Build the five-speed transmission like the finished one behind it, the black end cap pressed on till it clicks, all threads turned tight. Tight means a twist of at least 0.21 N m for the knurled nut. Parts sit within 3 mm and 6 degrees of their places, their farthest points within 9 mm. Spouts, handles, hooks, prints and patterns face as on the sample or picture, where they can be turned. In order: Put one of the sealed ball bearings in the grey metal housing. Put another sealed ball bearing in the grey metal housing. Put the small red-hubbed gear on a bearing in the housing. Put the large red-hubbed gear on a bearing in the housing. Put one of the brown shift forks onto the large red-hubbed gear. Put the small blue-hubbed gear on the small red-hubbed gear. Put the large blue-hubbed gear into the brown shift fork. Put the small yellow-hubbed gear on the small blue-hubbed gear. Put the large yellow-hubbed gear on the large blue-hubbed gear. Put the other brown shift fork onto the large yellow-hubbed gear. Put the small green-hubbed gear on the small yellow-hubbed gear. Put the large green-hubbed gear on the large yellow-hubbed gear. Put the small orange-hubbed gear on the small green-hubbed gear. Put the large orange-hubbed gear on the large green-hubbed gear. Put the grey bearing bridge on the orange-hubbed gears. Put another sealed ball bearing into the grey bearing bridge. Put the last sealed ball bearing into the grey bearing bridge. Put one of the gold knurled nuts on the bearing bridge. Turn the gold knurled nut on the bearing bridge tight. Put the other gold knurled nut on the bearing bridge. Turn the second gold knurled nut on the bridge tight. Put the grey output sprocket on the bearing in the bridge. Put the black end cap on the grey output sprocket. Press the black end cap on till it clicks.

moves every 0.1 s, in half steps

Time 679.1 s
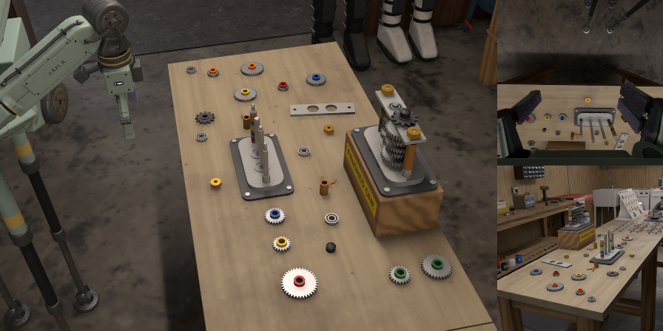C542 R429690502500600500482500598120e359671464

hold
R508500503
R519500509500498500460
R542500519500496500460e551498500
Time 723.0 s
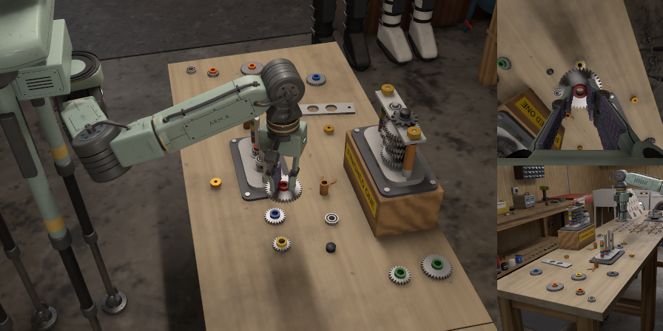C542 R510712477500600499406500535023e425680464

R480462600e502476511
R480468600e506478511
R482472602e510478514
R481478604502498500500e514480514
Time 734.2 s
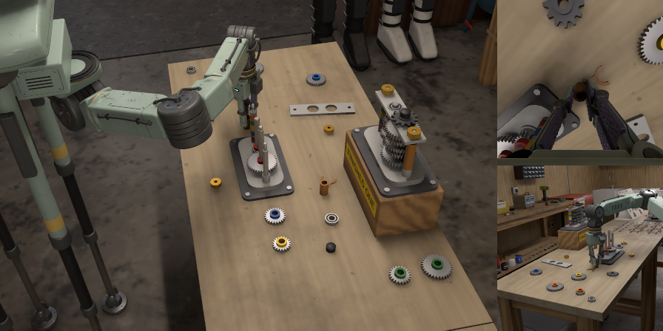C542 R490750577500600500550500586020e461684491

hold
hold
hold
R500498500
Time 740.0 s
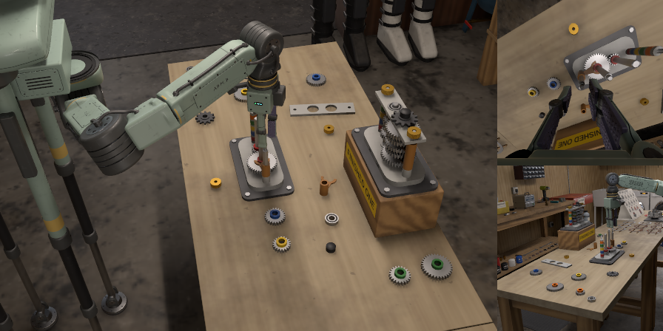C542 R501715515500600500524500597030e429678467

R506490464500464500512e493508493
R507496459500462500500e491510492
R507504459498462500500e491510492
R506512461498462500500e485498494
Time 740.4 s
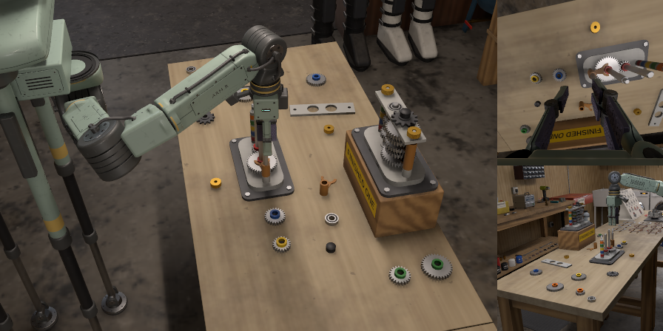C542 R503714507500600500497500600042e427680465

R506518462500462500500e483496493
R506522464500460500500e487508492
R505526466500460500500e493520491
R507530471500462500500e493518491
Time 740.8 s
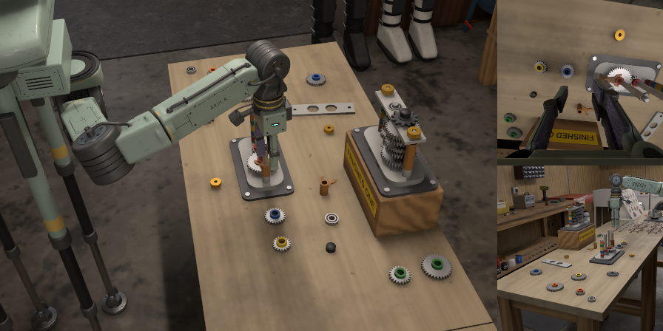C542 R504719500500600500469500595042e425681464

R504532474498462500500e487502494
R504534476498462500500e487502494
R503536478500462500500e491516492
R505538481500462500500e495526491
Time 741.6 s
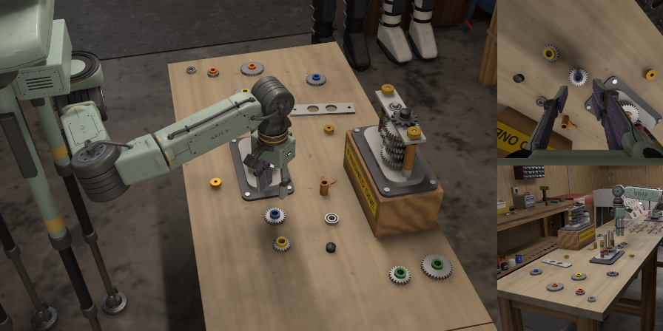C542 R506735491499600500423500564042e422690461

R501540492500462498500
R501538494498464500500e499520496
R501534496498468500500e500512498
R500526498500476500500
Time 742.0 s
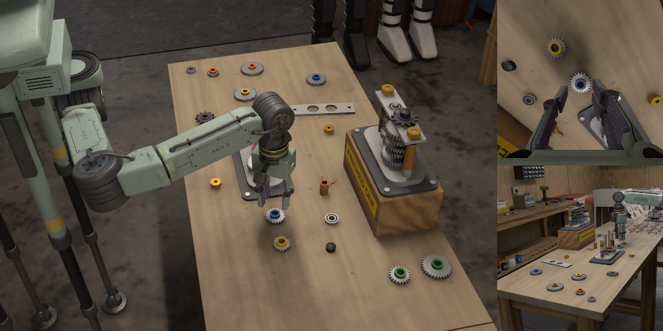C542 R506743490500600500409500541042e422695459

R500516500500486500500
R500508500500494500500
hold
hold
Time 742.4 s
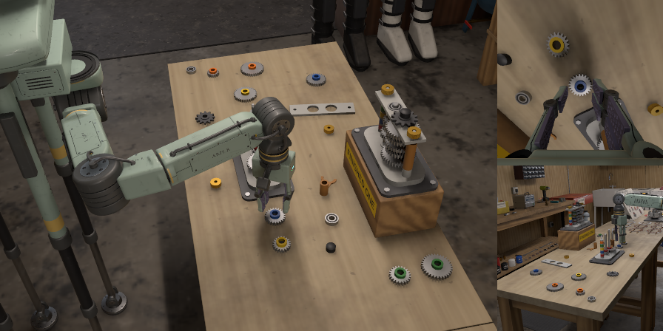C542 R506745490500600500406500535042e422696459

hold
R500506502
R499512504
R499524504
R500530502
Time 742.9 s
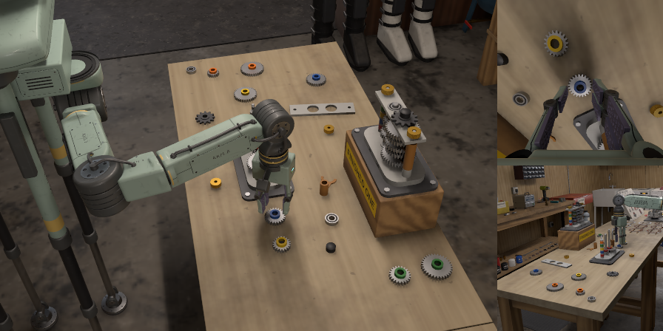C542 R506748490500600500406500535042e422698459

R500526502
R500518500
hold
hold
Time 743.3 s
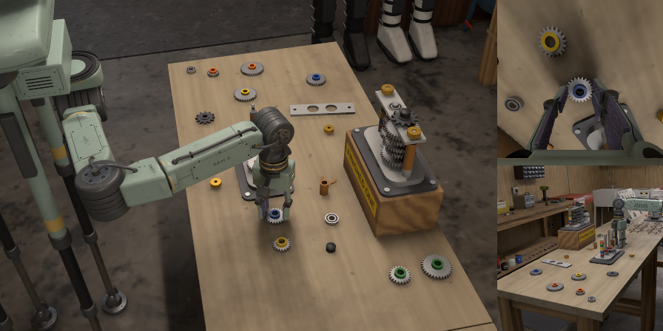C542 R506752490500600500406500535042e422700459

R500500500
R500500500500500500470
hold
hold
hold
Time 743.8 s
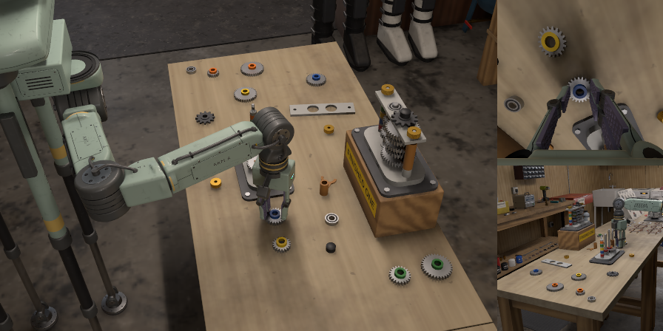C542 R506752490500600500406500535030e421700459

hold
hold
hold
hold
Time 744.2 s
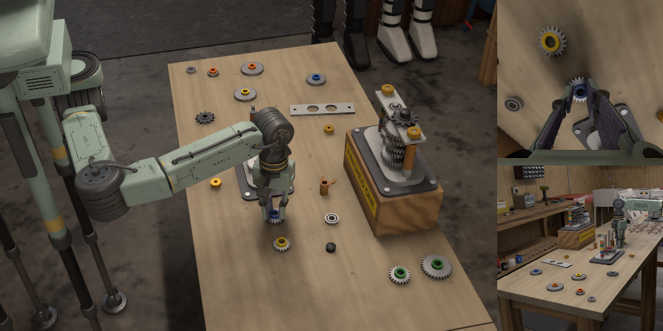C542 R506752490500600500406500535023e421700459

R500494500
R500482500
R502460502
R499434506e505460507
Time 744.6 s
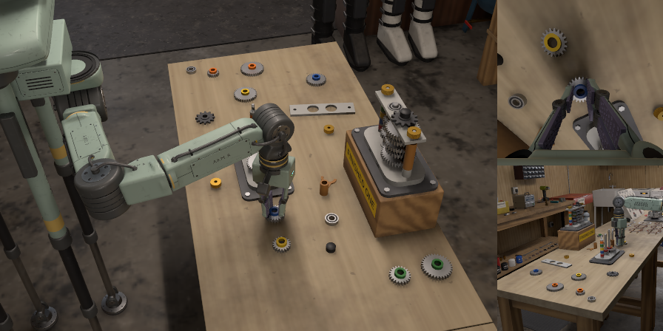C542 R506748490500600500406500535022e422699459

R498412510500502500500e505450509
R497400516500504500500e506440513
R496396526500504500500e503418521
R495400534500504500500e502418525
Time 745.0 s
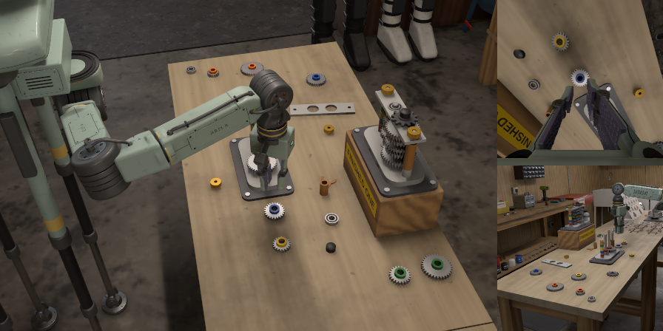C542 R505728494500600500407500537021e423685462

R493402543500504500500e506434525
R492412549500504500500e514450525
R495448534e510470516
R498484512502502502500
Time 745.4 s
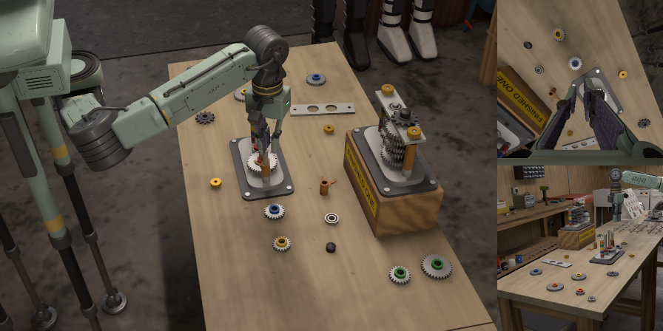C542 R504711503501600499408501539012e424674467

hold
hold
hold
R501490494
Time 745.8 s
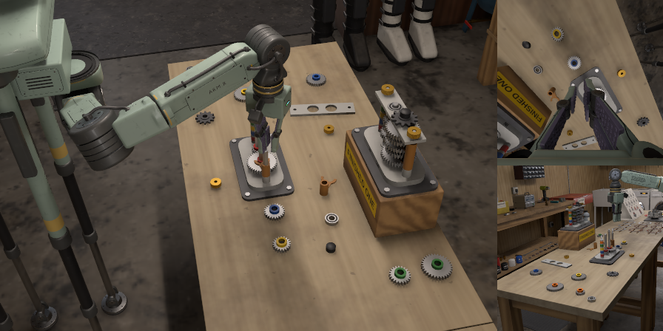C542 R504711503500600500408500540012e425674467

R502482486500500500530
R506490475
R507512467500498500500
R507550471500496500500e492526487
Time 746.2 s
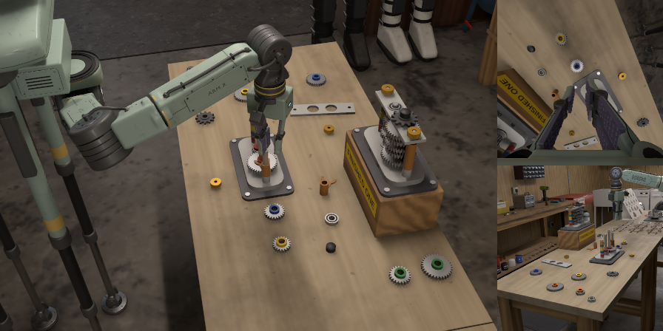C542 R505710498500600500408500539023e424675466

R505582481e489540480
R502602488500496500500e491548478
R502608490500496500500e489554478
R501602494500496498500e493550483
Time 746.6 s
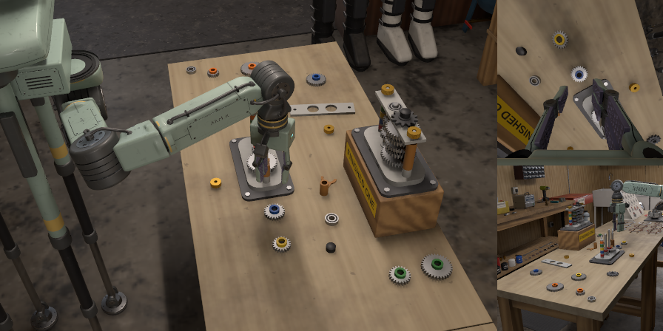C542 R506729495499600500407499537042e423684462

R501594496500496498500e496546487
R500568498
R500540498
R500518500
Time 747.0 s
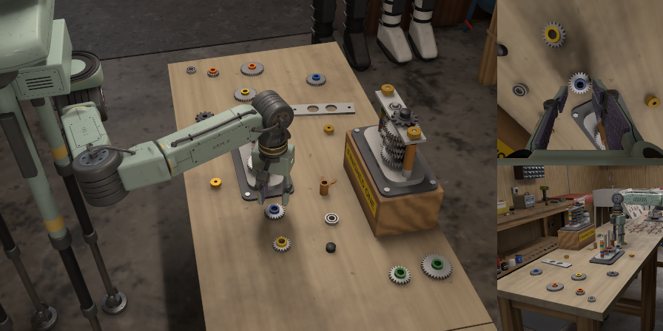C542 R506744494500600501406500535042e422692460

hold
hold
hold
R500504500
R500512500
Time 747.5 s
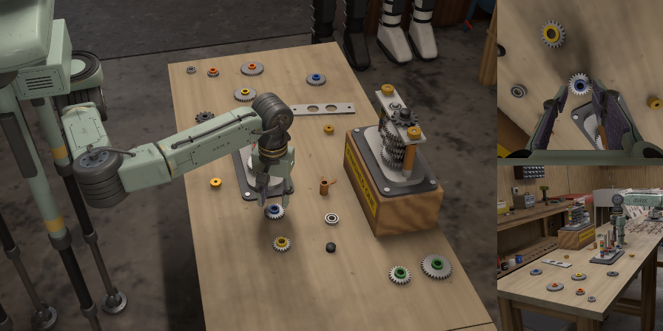C542 R506745494500600500406500535042e422692460

R500524500
R500530500
R500526500498500502500
R500518500
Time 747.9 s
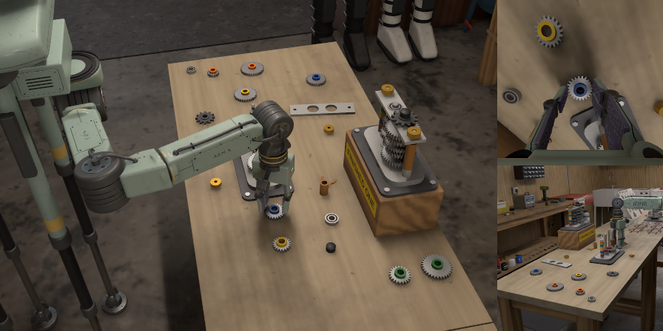C542 R506751494500600500406500535042e422695460

hold
hold
R500500500500500498470
hold
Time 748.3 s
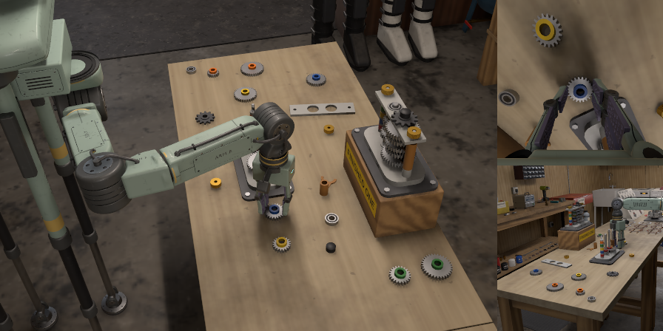C542 R506752494500600500406500535042e422696459

hold
hold
hold
hold
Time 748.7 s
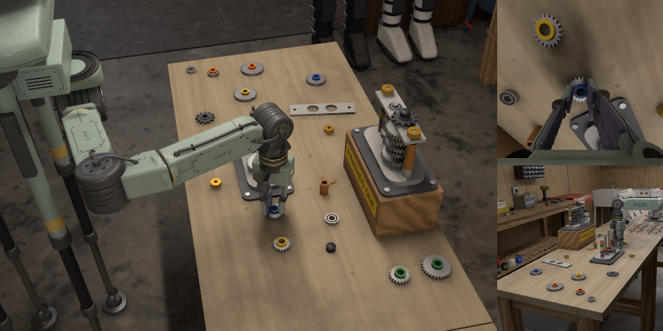C542 R506752494500600500406500535023e422696459

hold
hold
R500498500
R500488500
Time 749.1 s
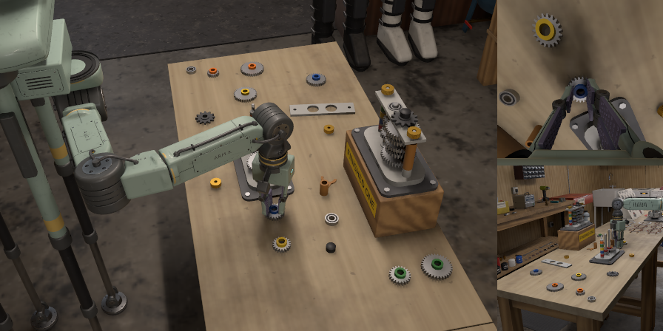C542 R506752494500600500406500535022e422696459

R500472500e503478505
R500448502500498500500e503468507
R499424506e503460509
R498408514500496500500e504458511
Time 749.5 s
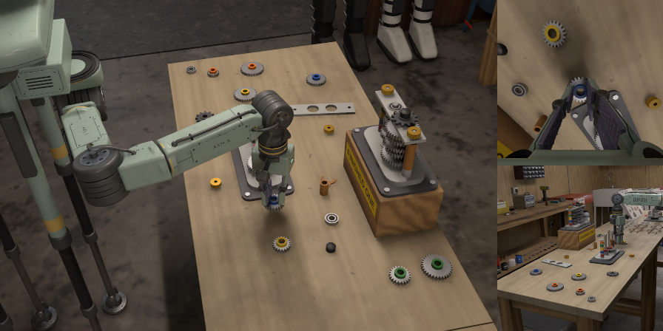C542 R506742495500600500406500534022e422690460

R495400519500496502500e508450515
R496396528500496502500e511448520
R495398534500494500500e513448522
R493406543500494500500e513452522
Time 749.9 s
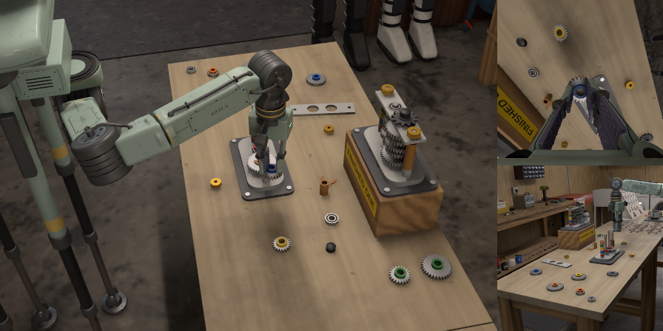C542 R505721500500600500405500531022e424680464

R492408551500494500500e516454525
R490420565500494500500e520454529
R486436575e520460529
R484460587502496500500e524468528
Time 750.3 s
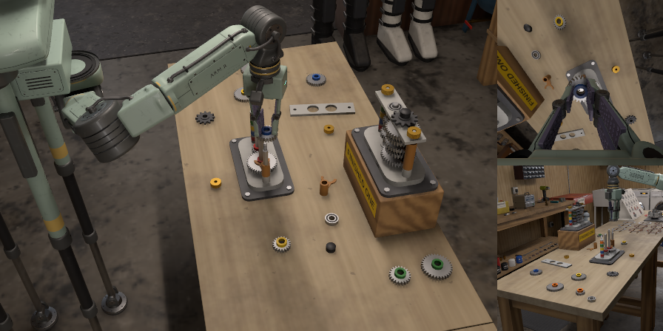C542 R502704513500600499404501527022e428670470

R484488589502494502500e524480524
R483512594500494502500e529488523
R485528595500496500500e531496521
R484540585e530504515
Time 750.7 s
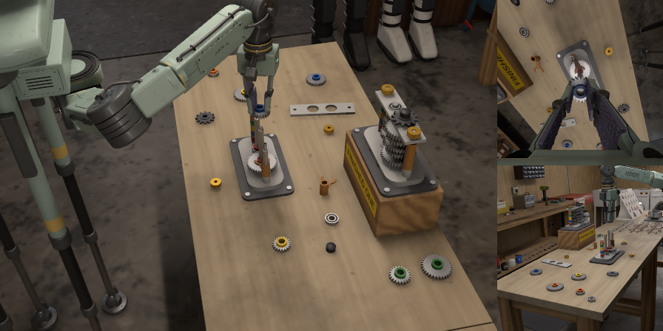C542 R499705533500600499403500524022e434667475

R487548567502498500500e525510510
R494544539502498500500
R497532518
R499514506
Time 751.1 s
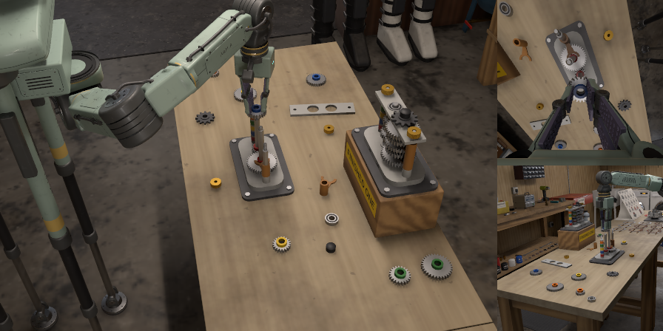C542 R497713542500600500403500523022e438669476

hold
hold
hold
R501508496500498500500
R503518496
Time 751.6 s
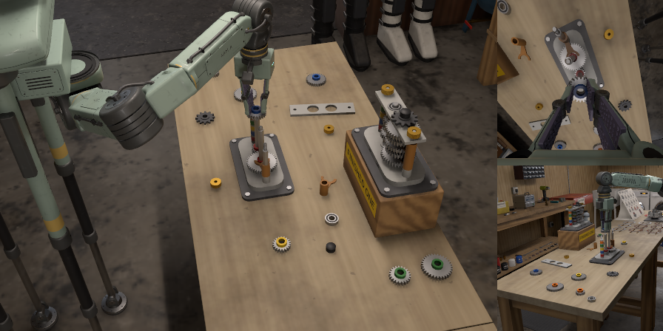C542 R497715542500600500402500522022e438670476

R503528496
R500536498e501512494
R500556500e502520490
R500574500e504528488
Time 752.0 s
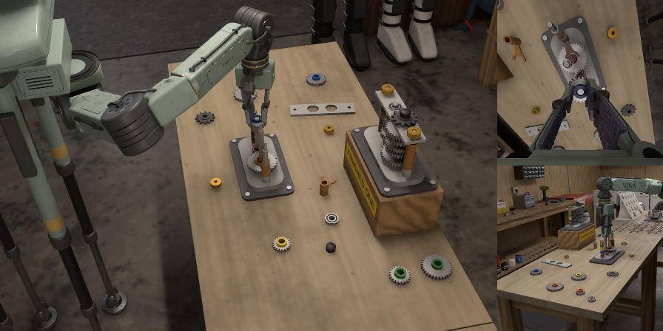C542 R497723542500600500402500522022e438674475

R500580498e506532489
R500574498e506530491
R500552498
R500532498
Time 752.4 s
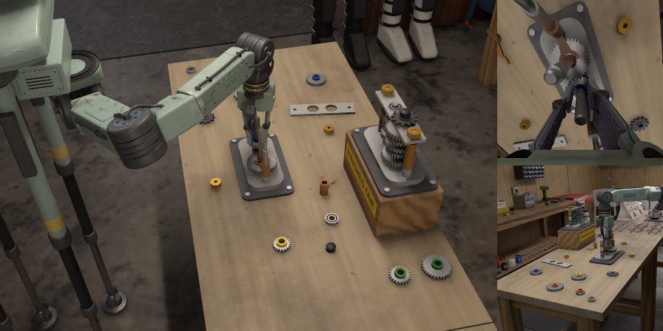C542 R497738542500600500402500522022e440680473

R500512498
hold
hold
R500500498500500500510
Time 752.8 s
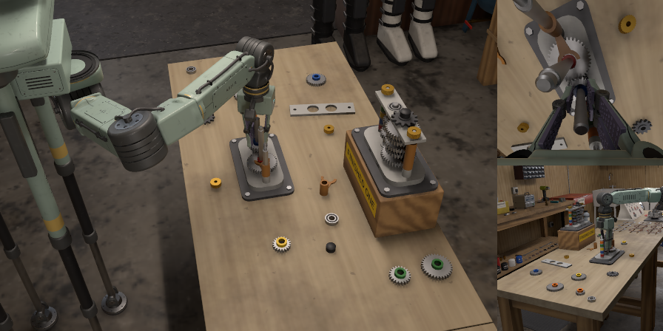C542 R497739542500600500402500522022e440681472

R500500498500500500509
hold
hold
hold
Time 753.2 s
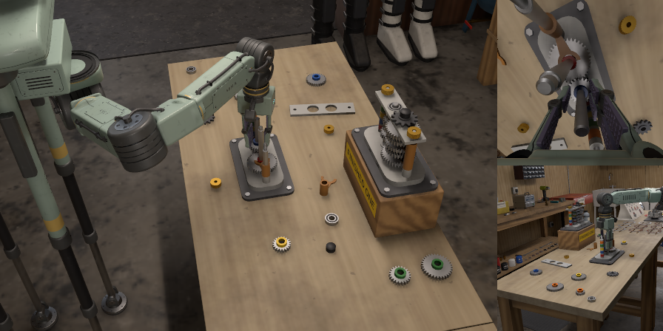C542 R497740542500600500402500522032e440681472

hold
R500492500
R500480500
R500458500
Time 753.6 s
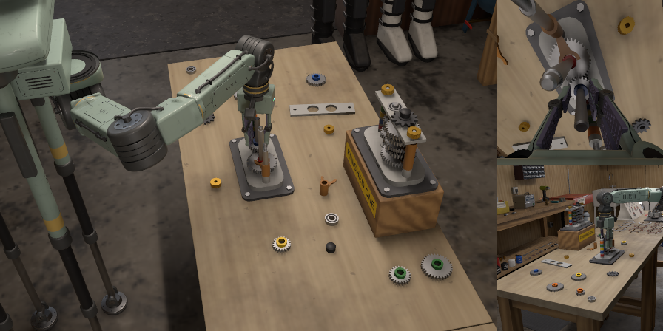C542 R497738542500600500402500522031e440680472

R500432502e494466511
R500416502e494458515
R500412500e494460515
R505424509e503466519
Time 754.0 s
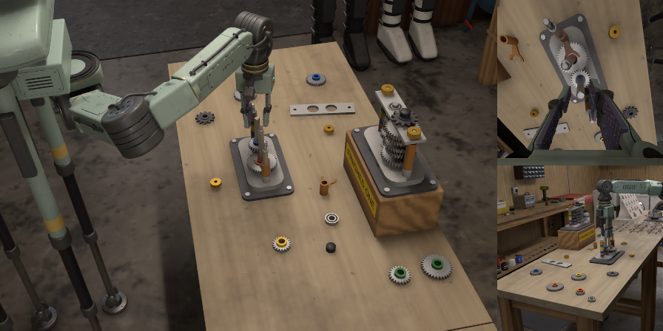C542 R497721542500600500402500522031e438673475

R511442522
R523460546498502500511
R539472573e568504555
R548484593500504500500e584510572
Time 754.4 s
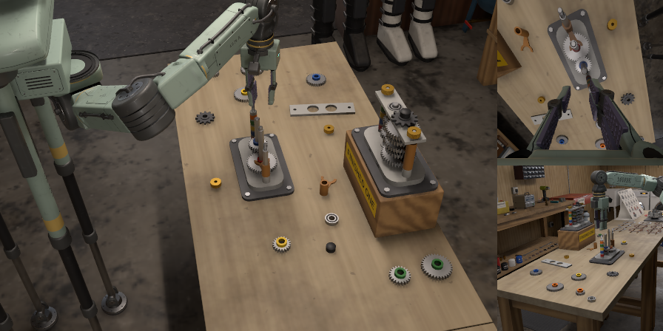C542 R502711551500600500403500523035e446669483

R551496597e574502579
R551500599500504500500e565494585
R551504599500504498500e561498589
R551508599500504498500e556502592
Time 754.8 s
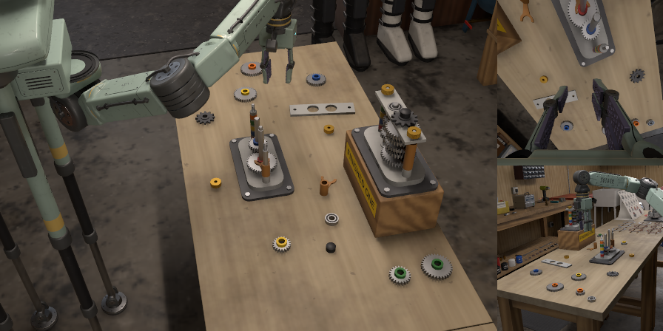C542 R513711572499600500403499525042e461669501

R551514597500504498500e550506593
R551520599500504498500e545510596
R551526597500506498500e539516597
R551532597e534522601
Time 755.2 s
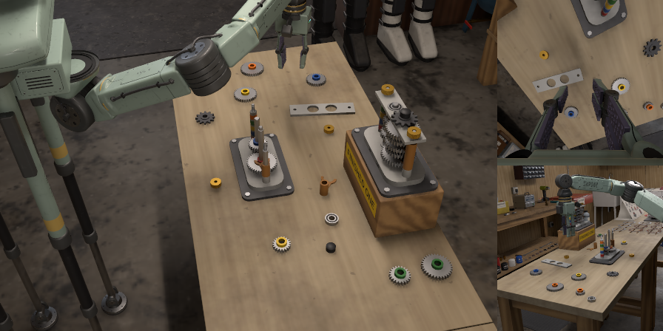C542 R523714593499600499404499529043e471671522

R552538595500504498500e530530602
R548542591500504498500e524534601
R547548589501506496500e518534602
R547560589e511540605
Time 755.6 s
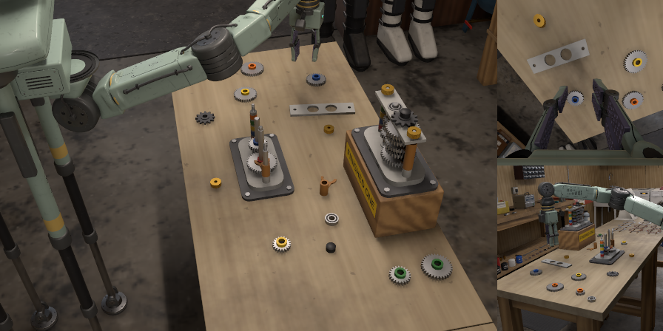C542 R533723613499600499405499532043e477678545

R544568582502504498500e504546602
R538574569e499548593
R532580554500502498500
R523570534
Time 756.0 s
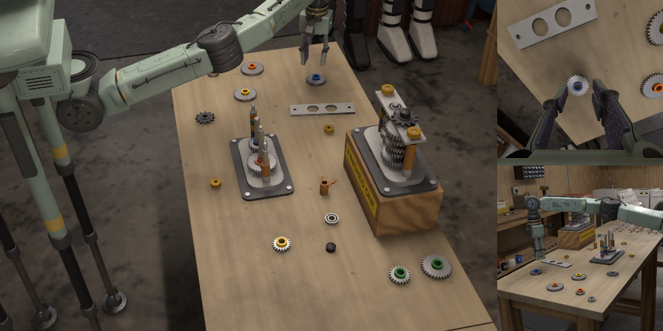C542 R541738628499600500406499534043e477688566

R512554516501502496500
R506530503
R502512500
R502502500500500500500
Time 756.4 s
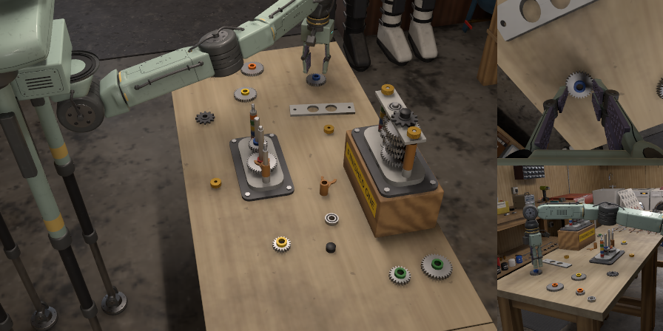C542 R542745630500600500406500535043e477692567

hold
hold
hold
R502508502
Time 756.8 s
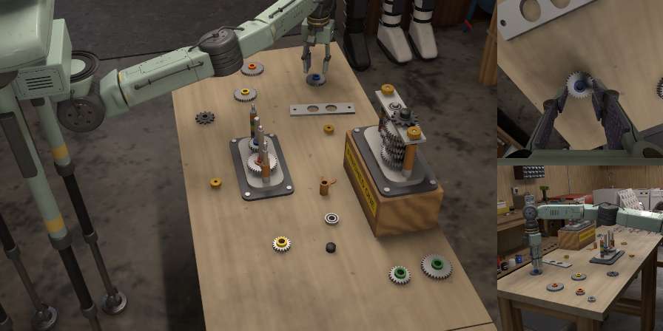C542 R542745630500600500406500535042e477692568

R502514502
R502524502
R502530500
R502526500
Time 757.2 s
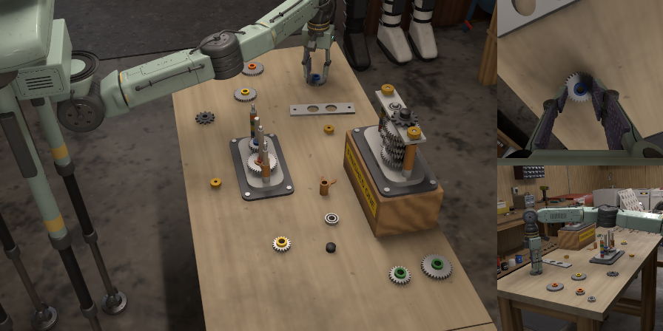C542 R543750630500600500406500535043e477695568

R500518500
R500510502
R500504500
R500500500
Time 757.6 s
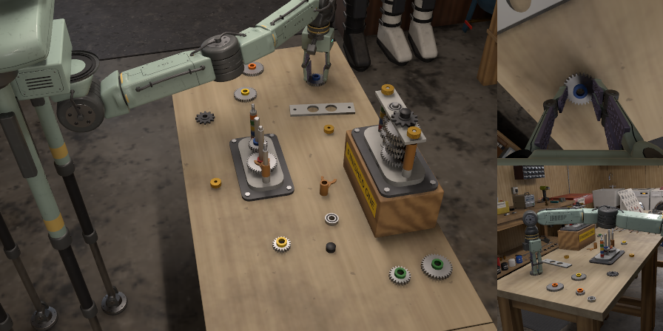C542 R543752630500600500406500535043e477696568

R500498500500500500470
hold
hold
hold
